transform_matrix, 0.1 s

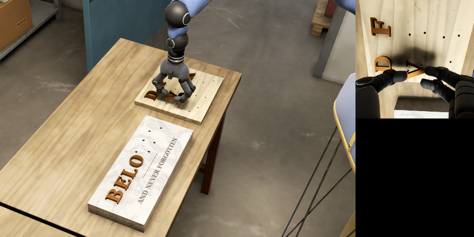R 669 -417 38, 0 0 -100, -94 34 0, 32, tips 0 -28 159, 15 30 161, -15 24 159. Base. Camera 715 916 1182, -4 -73 -69, -100 -2 8
matrix: -0.344 -0.939 -0.001 0.669 -0.939 0.344 0.004 -0.417 -0.003 0.002 -1.000 0.038; gripper: 0.032; thumb: 0.000 -0.028 0.159; index: 0.015 0.030 0.161; middle: -0.015 0.024 0.159
base: 0.000 0.000 0.000

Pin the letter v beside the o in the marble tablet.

matrix: -0.343 -0.939 0.006 0.669 -0.939 0.343 -0.004 -0.415 0.002 -0.007 -1.000 0.049; gripper: 0.017; thumb: 0.000 -0.023 0.157; index: 0.015 0.023 0.159
